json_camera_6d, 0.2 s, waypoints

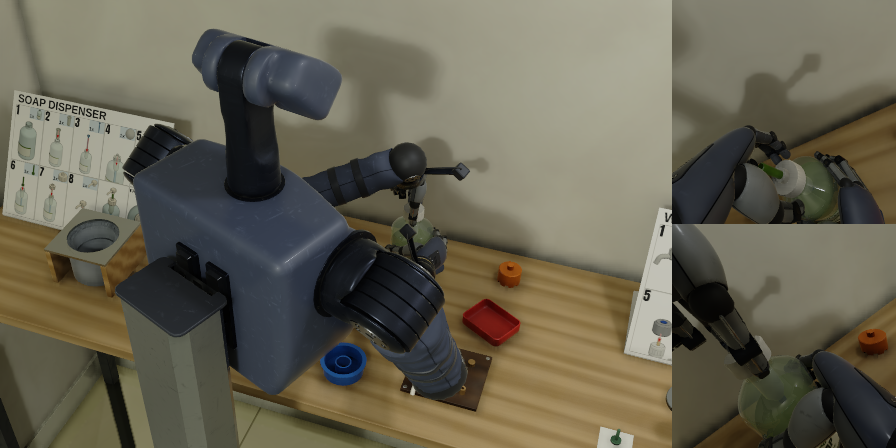R 160 36 1919, -42 -19 89, 88 -31 36, 87, tips 14 -3 124, 21 103 125, 4 96 126, -13 98 122, -28 93 108. L 163 -30 1856, 1 77 64, -14 63 -76, 53, tips 15 -13 124, 24 -80 125, 6 -80 125, -10 -40 66, -22 -39 59. Base. Camera 2201, -1 -77 -64
{"right": {"position": [0.160, 0.036, 1.919], "rotation": [-0.205, -0.933, -0.296, 0.882, -0.307, 0.356], "gripper": 0.087, "thumb": [0.014, -0.003, 0.124], "index": [0.021, 0.103, 0.125], "middle": [0.004, 0.096, 0.126], "ring": [-0.013, 0.098, 0.122], "little": [-0.028, 0.093, 0.108]}, "left": {"position": [0.163, -0.030, 1.856], "rotation": [0.991, 0.081, -0.109, -0.135, 0.635, -0.761], "gripper": 0.053, "thumb": [0.015, -0.013, 0.124], "index": [0.024, -0.080, 0.125], "middle": [0.006, -0.080, 0.125], "ring": [-0.010, -0.040, 0.066], "little": [-0.022, -0.039, 0.059]}, "base": [0.000, 0.000, 0.000]}

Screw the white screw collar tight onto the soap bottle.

{"right": {"position": [0.160, 0.036, 1.919], "rotation": [-0.209, -0.933, -0.293, 0.879, -0.311, 0.362], "gripper": 0.072, "thumb": [0.016, 0.030, 0.124], "index": [0.021, 0.089, 0.128], "middle": [0.004, 0.084, 0.125], "ring": [-0.012, 0.094, 0.122], "little": [-0.028, 0.094, 0.107]}, "left": {"position": [0.164, -0.030, 1.856], "rotation": [0.989, 0.087, -0.119, -0.147, 0.631, -0.762], "gripper": 0.050, "thumb": [0.015, -0.015, 0.124], "index": [0.024, -0.078, 0.125], "middle": [0.006, -0.080, 0.125], "ring": [-0.010, -0.040, 0.065], "little": [-0.022, -0.039, 0.059]}, "base": [0.001, 0.000, 0.000]}
